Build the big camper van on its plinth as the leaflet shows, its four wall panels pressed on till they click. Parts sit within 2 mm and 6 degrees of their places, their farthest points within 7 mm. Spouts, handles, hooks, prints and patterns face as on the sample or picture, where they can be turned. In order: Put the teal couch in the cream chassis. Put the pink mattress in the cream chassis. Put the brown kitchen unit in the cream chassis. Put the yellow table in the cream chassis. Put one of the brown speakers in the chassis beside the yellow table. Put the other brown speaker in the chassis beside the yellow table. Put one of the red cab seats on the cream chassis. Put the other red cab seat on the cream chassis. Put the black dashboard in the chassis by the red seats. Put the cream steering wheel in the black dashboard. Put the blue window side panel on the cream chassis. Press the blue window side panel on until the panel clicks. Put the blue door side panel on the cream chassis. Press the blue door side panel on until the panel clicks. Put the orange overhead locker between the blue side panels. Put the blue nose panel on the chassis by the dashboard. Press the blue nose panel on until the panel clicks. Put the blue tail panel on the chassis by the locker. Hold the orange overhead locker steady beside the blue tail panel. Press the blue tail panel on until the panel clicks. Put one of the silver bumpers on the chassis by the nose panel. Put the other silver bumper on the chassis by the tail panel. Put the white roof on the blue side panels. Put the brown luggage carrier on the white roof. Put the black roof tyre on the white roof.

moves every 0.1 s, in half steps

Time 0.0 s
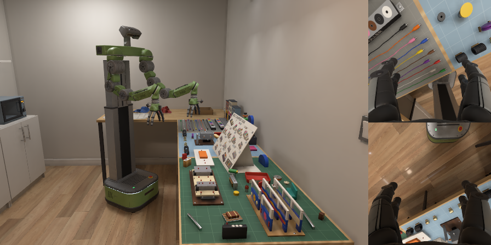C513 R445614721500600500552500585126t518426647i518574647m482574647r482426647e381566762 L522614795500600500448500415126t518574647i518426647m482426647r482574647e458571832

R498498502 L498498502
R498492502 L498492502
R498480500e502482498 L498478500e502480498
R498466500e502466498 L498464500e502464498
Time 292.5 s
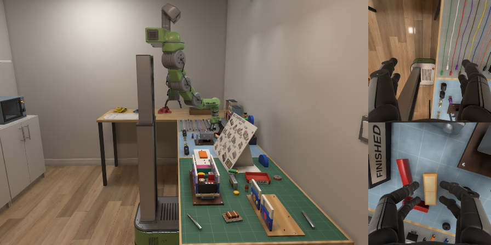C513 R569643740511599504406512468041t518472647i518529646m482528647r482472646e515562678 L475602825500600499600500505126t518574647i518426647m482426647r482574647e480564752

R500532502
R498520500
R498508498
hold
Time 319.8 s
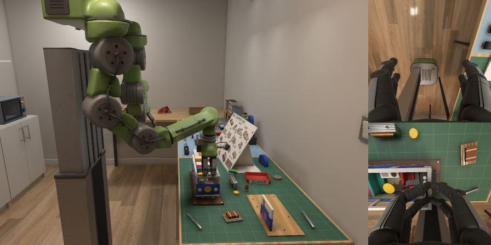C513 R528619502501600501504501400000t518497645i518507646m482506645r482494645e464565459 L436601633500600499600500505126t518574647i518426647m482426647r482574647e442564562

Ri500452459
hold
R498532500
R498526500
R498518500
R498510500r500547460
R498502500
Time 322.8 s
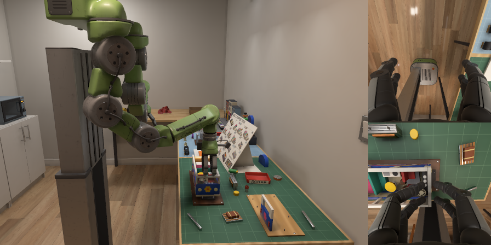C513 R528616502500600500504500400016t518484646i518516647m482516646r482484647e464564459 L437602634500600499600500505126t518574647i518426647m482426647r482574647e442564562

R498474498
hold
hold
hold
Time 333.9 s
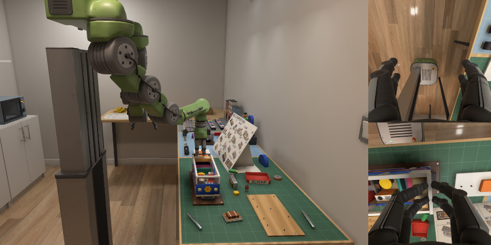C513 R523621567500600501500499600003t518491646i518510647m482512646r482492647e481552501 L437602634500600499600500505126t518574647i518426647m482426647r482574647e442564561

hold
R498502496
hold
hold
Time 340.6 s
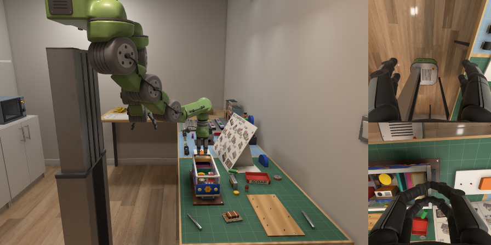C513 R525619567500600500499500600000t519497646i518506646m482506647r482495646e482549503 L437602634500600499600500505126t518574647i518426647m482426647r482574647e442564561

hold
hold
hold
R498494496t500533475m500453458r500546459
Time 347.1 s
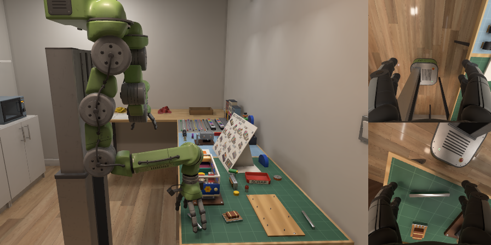C513 R506645460500600500455500589126t519426646i518574647m482573646r482426646e431579444 L437602634500600499600500505126t518574647i518426647m482426647r482574647e442564562

R500532500
R498518498
R498508498
hold
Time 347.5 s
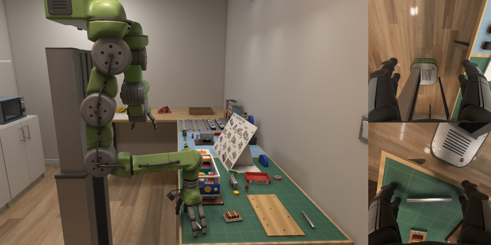C513 R506649460500600500455500589126t519426646i518574647m482573646r482426646e431579444 L437602634500600499600500505126t518574647i518426647m482426647r482574647e442564562

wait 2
Rt500506500i500495500m500494500r500506500
R500500498t500512500i500489500m500488500r500512500
Rt500512500i500489500m500488500r500512500
Rt500509500i500489500m500490500r500510500
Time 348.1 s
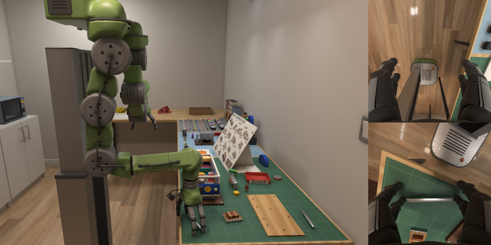C513 R506649460500600500455500589107t519439647i518562647m482561647r482438647e431579444 L437602634500600499600500505126t518574647i518426647m482426647r482574647e442564562

Rt500505500i500496500m500495500r500505500
Rt500503500i500496500r500503500
Rt500495501m500496501r500504501
Rt500498501i500491501m500490501r500510501
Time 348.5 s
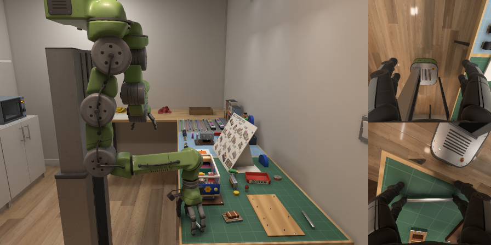C513 R506649460500600500455500589102t519439647i518557647m482558647r482441647e431579444 L437602634500600499600500505126t518574647i518426647m482426647r482574647e442564562

Rt500503502i500487502m500485502r500515502
Ri500489501m500485501
hold
Rr500514501
Rt500495498i500511498m500500499r500501499
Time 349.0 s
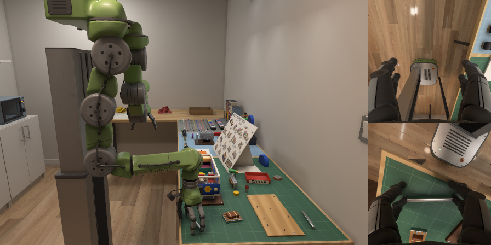C513 R506649460500600500455500589086t519444649i518546648m482557647r482442647e431579444 L437602634500600499600500505126t518574647i518426647m482426647r482574647e442564562

Rt500499497
Rt500500498
Rr500502500
Ri500502500m500498501
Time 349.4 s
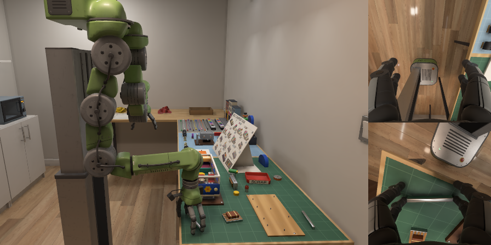C513 R506649460500600500455500589098t519443646i518557647m482559646r482441646e431579444 L437602634500600499600500505126t518574647i518426647m482426647r482574647e442564562

Rm500497501r500503501
hold
hold
Rm500496501r500504501
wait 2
R500480500500498500500
R502458502500492500500r500504500
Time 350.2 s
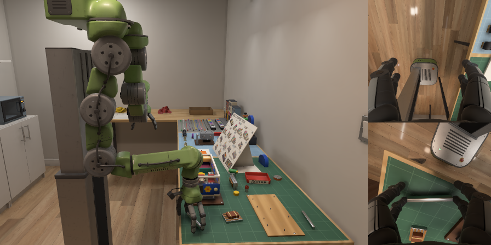C513 R507646460500600500454500589099t519443646i518557647m482559647r482441647e431579444 L437602634500600499600500505126t518574647i518426647m482426647r482574647e442564562

R509436513500472500500m500495500r500505500
R520422529500448500500
R533436548500436500500m500495501
R542464562500434500500m500495501r500505501
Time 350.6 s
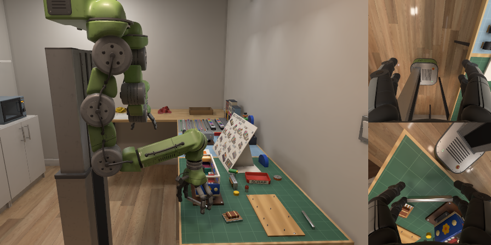C513 R512632468501600500424501565099t519443646i518557647m482559646r482442646e437579445 L436601634500600499600500505126t518574647i518426647m482426647r482574647e442564562

R546484569500432502500
R548494571502432502500m500494501
R549502573502432500500
R549506573502434500500m500494501r500506501
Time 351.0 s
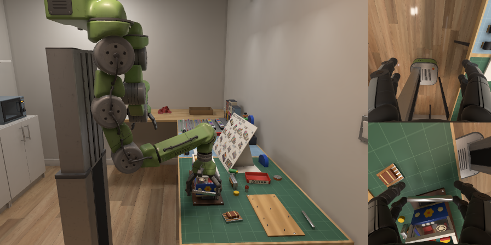C513 R522632484500600500402500520099t519443646i518557647m482558647r482442646e451579450 L437602634500600499600500505126t518574647i518426647m482426647r482574647e442564562

R540520562502448500500m500494501
R529534544502464498500
R515536523502482498500m500493501
R504526506r500507501
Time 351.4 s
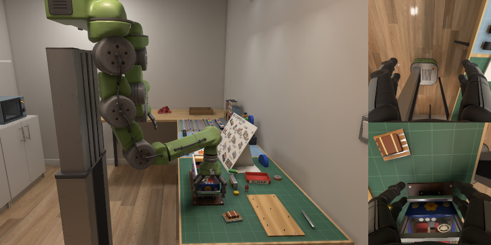C513 R528638492499600500400499497099t519443646i518557647m482558647r482442646e460578455 L437602634500600499600500505126t518574647i518426647m482426647r482574647e442564562

R496514496
R498504496502500498500
hold
hold
Rr500508501
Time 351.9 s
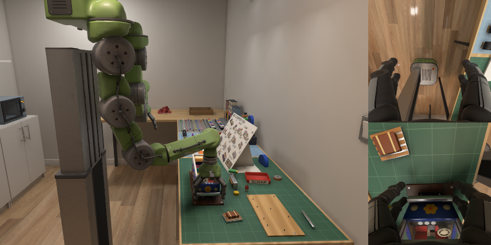C513 R528639492500600501400500497099t519443646i518557647m482558647r482442646e460578455 L437602634500600499600500505126t518574647i518426647m482426647r482574647e442564562

Rm500492500
hold
hold
hold
R496504498502500500500m500492501
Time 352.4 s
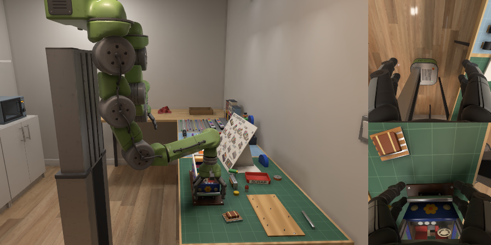C513 R528639492500600501400500497099t519443646i518557647m482558646r482442646e460578455 L437602634500600499600500505126t518574647i518426647m482426647r482574647e442564562

R496510500504498502500r500509501
R496512498
R498512498502500500500
R498512498m500492502
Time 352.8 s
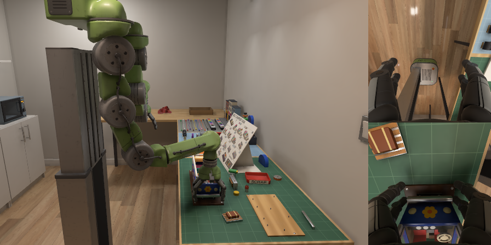C513 R527642492499600503400500497099t519443646i518557647m482558646r482442646e459578455 L437602634500600499600500505126t518574647i518426647m482426647r482574647e442564562

R498510498
hold
Rm500491501
Rr500510501
hold
Rt500497500i500503500m500495501r500507502
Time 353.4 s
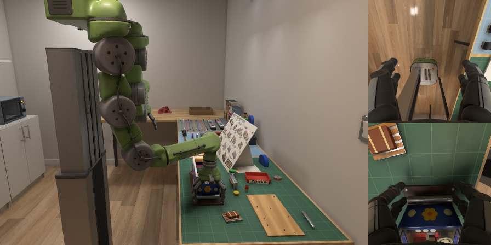C513 R527643492499600503400500497099t519443646i518557647m482558647r482442646e459578455 L437602634500600499600500505126t518574647i518426647m482426647r482574647e442564562

Rt500493500i500507500m500500502r500502502
Rm500501502r500501502
Rm500502501r500500502
Rm500503500r500500501
Rm500505499r500499501
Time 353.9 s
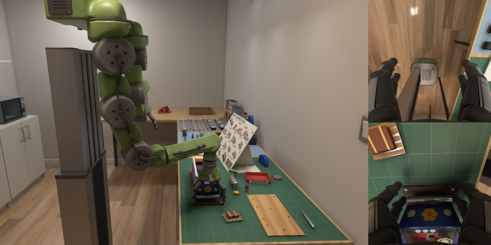C513 R527643492499600503400500497112t519436647i518564647m482560648r482440648e459578455 L437602634500600499600500505126t518574647i518426647m482426647r482574647e442564562

R500500498r500498500
Rm500503499r500497499
Rr500497498
Rm500501499
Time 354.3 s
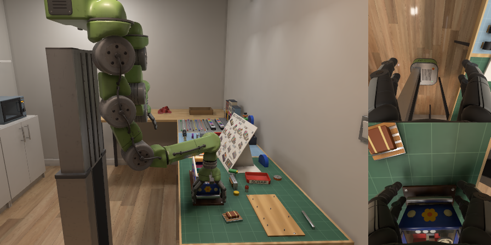C513 R527643492499600503400499497112t519436646i518564647m482564647r482437648e459578455 L437602634500600499600500505126t518574647i518426647m482426647r482574647e442564562

hold
hold
R498486498
R498474498
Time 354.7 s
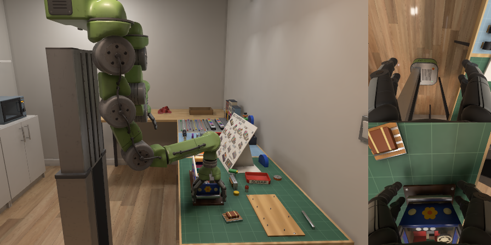C513 R527641492500600503400500497112t519436646i518564647m482565647r482436647e459578455 L437602634500600499600500505126t518574647i518426647m482426647r482574647e442564562

R498474498
R498480498
R498488498
R500494498
